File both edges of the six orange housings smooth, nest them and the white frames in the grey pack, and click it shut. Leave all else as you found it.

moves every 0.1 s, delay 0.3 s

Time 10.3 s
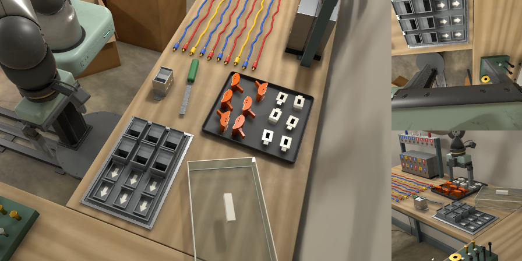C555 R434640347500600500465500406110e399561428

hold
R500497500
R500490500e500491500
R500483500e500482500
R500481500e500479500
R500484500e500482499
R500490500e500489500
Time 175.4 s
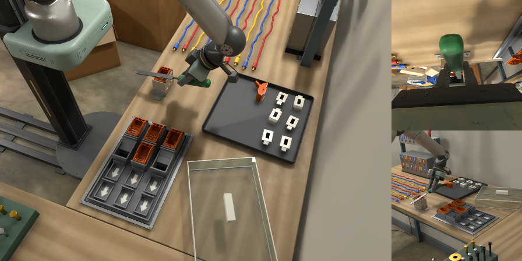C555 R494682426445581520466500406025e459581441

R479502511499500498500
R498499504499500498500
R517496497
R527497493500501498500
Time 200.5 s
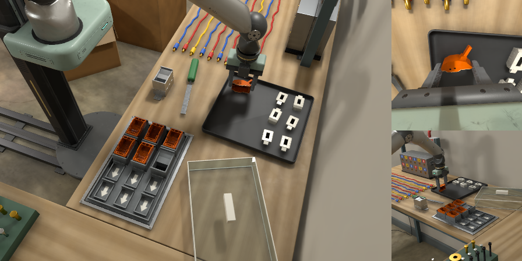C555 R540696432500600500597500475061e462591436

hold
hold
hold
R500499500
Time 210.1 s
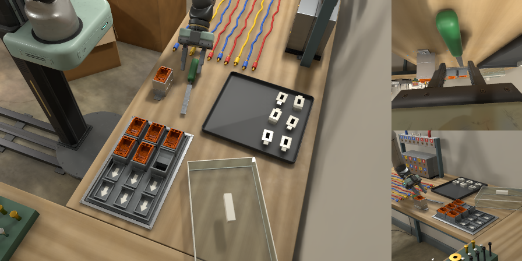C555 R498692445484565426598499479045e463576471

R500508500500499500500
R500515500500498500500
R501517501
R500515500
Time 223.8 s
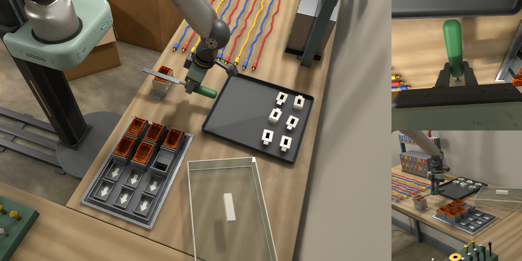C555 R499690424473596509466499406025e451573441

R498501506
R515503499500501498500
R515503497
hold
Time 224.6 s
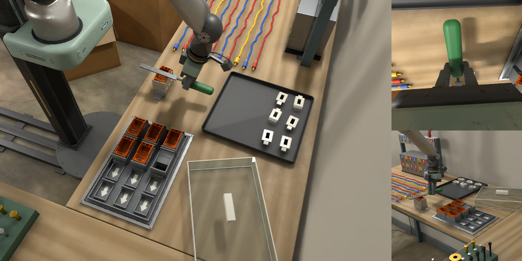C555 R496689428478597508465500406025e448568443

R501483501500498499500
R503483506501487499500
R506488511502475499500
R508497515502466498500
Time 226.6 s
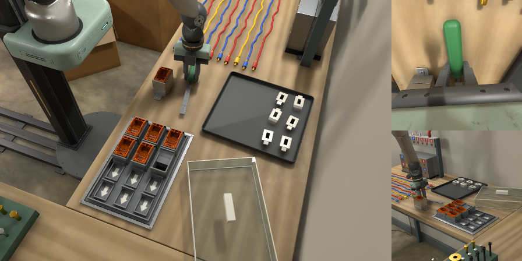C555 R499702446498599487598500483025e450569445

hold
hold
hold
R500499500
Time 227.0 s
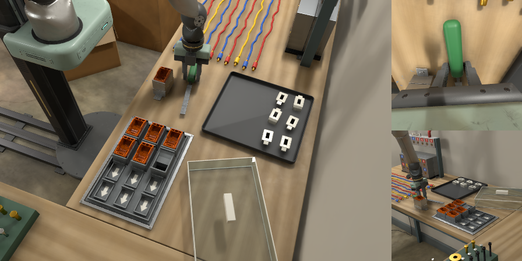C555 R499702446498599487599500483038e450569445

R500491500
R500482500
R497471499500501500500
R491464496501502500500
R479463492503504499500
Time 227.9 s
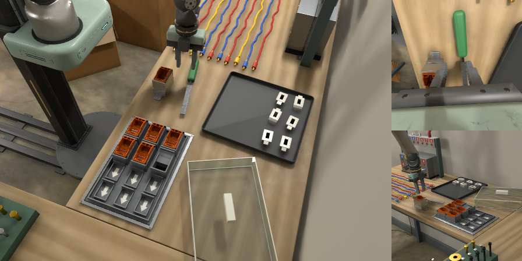C555 R492684444499600490598499478043e437559445

R481507493503504499500
R491511497501502500500
R497512499
R500512500
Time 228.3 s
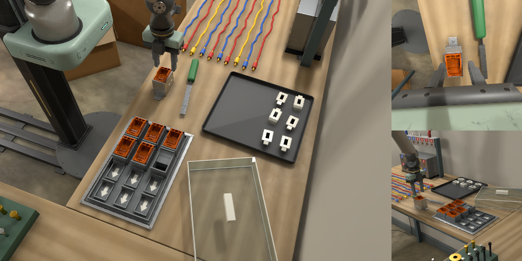C555 R478681438501600499594499467046e422552442

R501511501
R501507500
R500502500
hold
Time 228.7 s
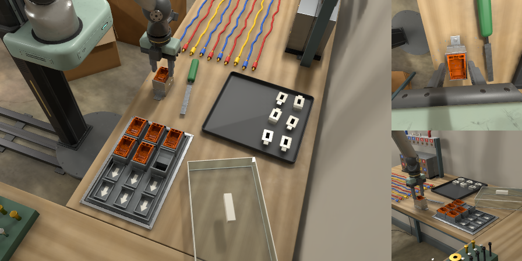C555 R476687438501600500594499466046e424553440

hold
R500500500500500500484
hold
hold
hold
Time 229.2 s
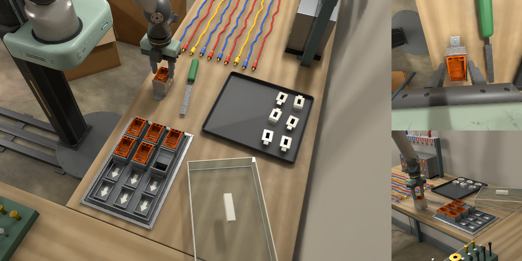C555 R476688438501600499594499466045e425554440

R500499500
R500492500
R500482500
R500471499
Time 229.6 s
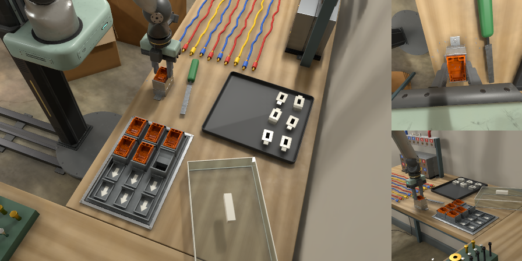C555 R476688438501600499594499466035e425554440

R500465496
R500470483
R501479468500500499500
R503488453500500498500
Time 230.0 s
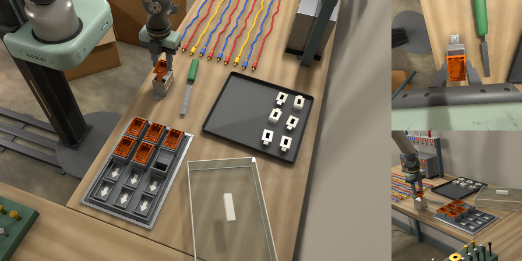C555 R476678437501600499594499466035e420551442

R503494444499500497500
R503500440498500497500
R502503439498501497500
R503506440499501497500
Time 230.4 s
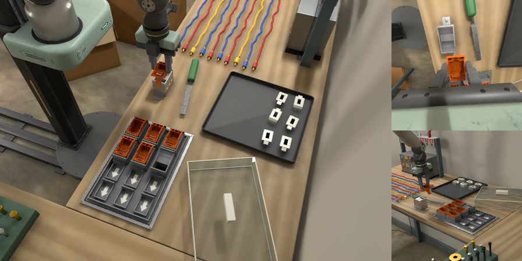C555 R477670421503600499594497466035e412549441

R503510440499500497500
R503513441498500497500
R502515443498500497500e499525465
R502517450e499526468
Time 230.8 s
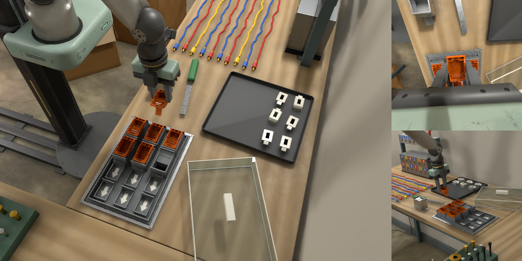C555 R479672391508600498593492465035e412557425

R502516457499500498500
R502512470
R501508481499500499500
R500504491
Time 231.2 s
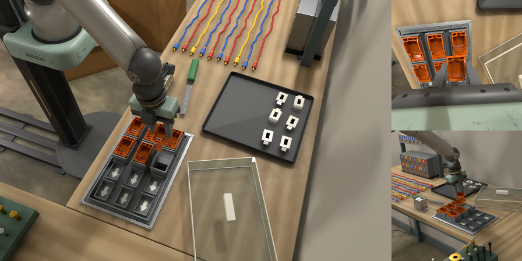C555 R480678370510599497593489465035e412566413

hold
hold
hold
R501509501499500499500
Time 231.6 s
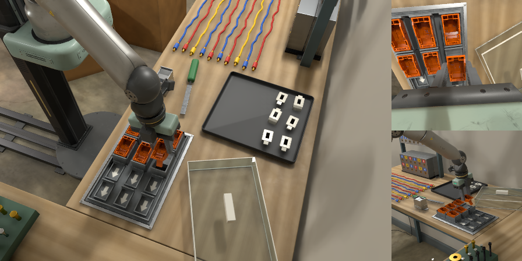C555 R480681363512599496593487465035e412572408

R502518502
R501521501499500500500
R500518500
R500513500
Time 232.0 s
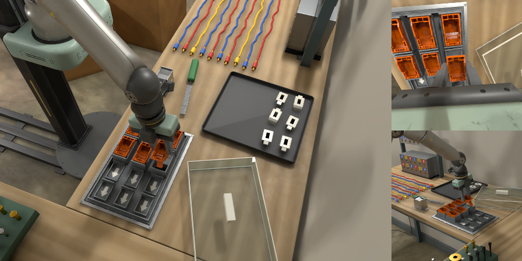C555 R481684363513599495593486466035e413572408

R499507499
R498502500
R497501501501500502500
R498502500502500506500
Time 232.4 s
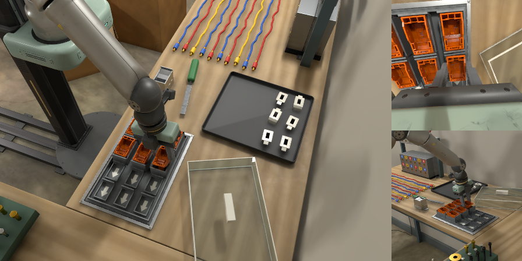C555 R481691364512599494593486466035e415575406

R500503499503500508500
R502504500503500507500
R501503500502500505500
R501502500501500503500
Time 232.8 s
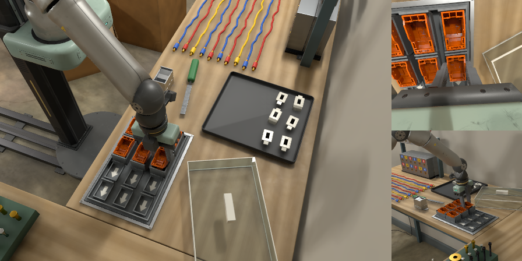C555 R480692364507600496594492466035e416576405

hold
hold
hold
hold
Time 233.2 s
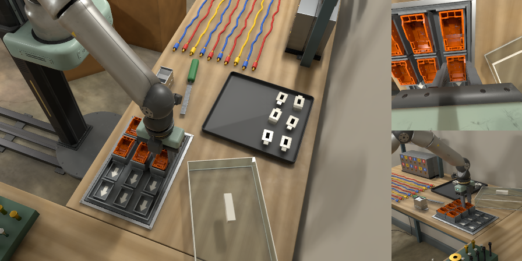C555 R480693363500600499594500465035e421580405

hold
hold
hold
hold
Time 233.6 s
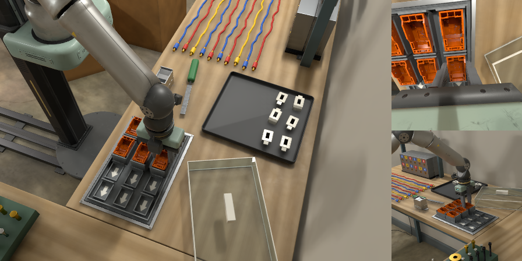C555 R480693363500600499594499465035e421580405

hold
hold
hold
hold
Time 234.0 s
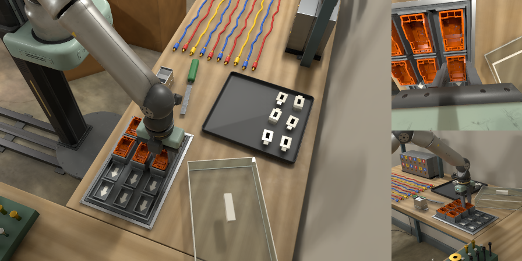C555 R480693363500600499594499465035e421580405

hold
hold
hold
hold
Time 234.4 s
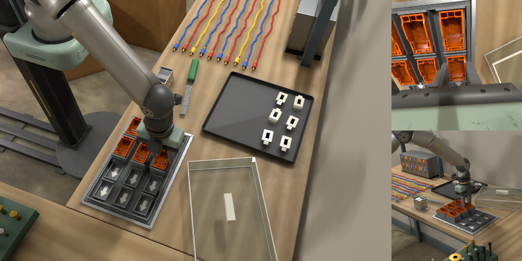C555 R480693363500600499594499465035e421580405

hold
hold
hold
hold
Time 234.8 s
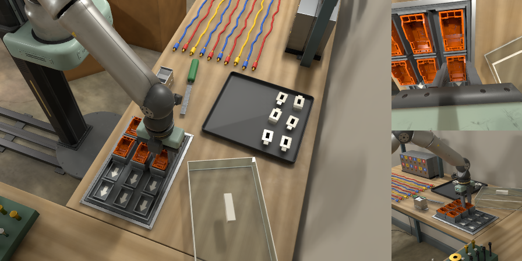C555 R480693363500600499594499465035e421580405

hold
hold
hold
hold
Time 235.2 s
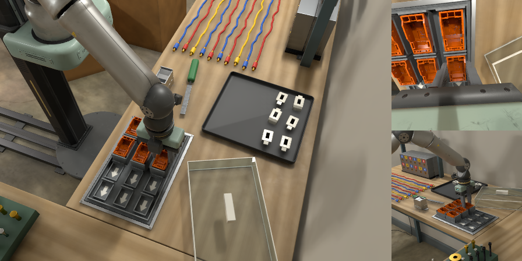C555 R480693363500600499594499465035e421580405

hold
hold
hold
hold
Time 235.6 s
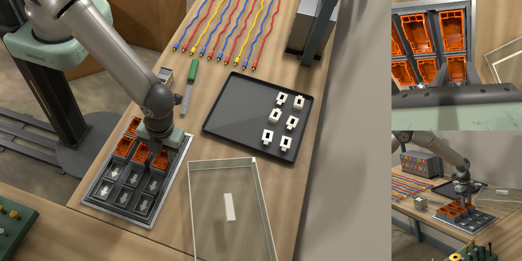C555 R480693363500600499594499465035e421580405

hold
R500500500500500500510
R500500500500500500508
hold
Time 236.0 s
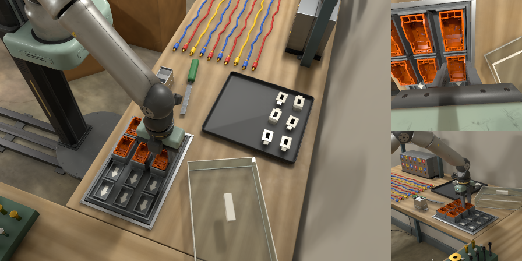C555 R480693363500600499594499465035e421580405

R500493500
R500485500
R509479501500505498500
R520477503500511496523
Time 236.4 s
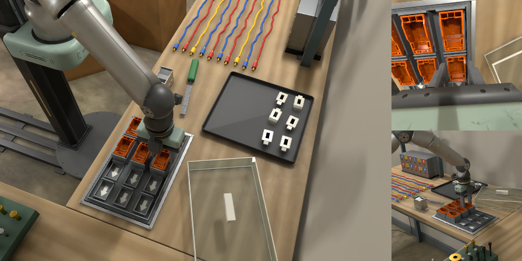C555 R480693363500600499594499466043e421580405

R537484506499519494500
R552495508499526492500
R560503510500530491500
R561503510500531489500
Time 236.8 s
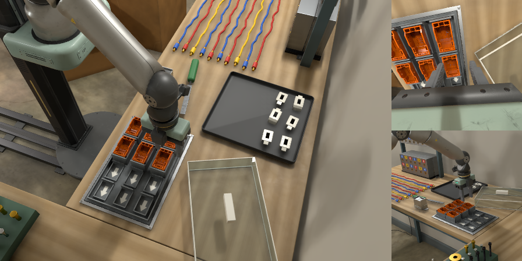C555 R490683365506600497586494450066e423576409

R562504510501532488500
R562506510503532488500
R562507510504531488500
R562507509504531487500
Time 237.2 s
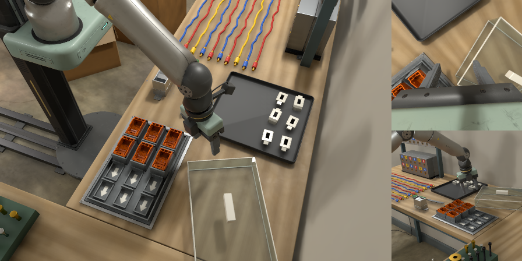C555 R517684370519598493552483416066e438582414

R561509509506530487500
R560511510507530487500
R556511509507527487500
R549510508506523488500
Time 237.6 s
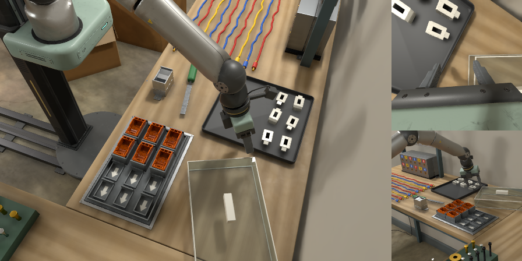C555 R544688374532594488505486401066e453593420

R535508504505518491500
R524505503503512494500
R512502501501506497500
hold
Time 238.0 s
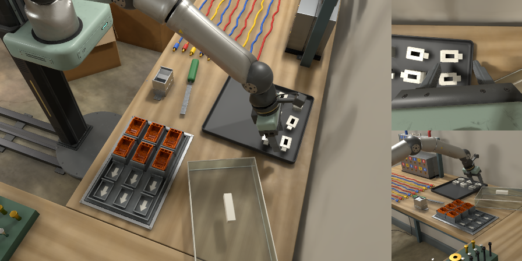C555 R564692378542590484471497404066e463605426

hold
hold
hold
R500506500500499500500
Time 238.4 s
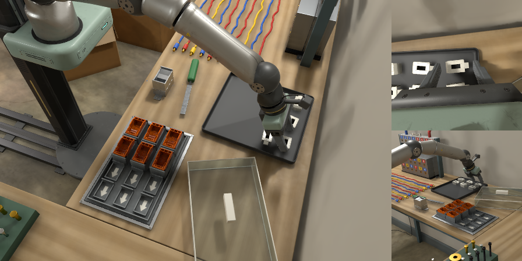C555 R568693379544588482463500407066e466611428

R499513500500498500500
R499516500500498500500
R499513500
R500507500
hold
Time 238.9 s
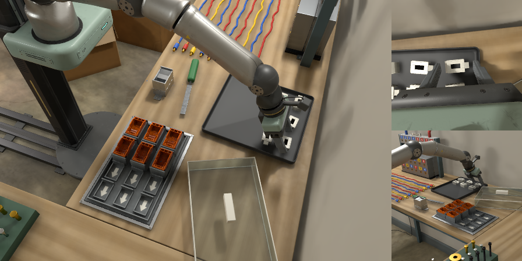C555 R568696379544588483465500406066e466613427

hold
hold
R500500500501500500483
hold
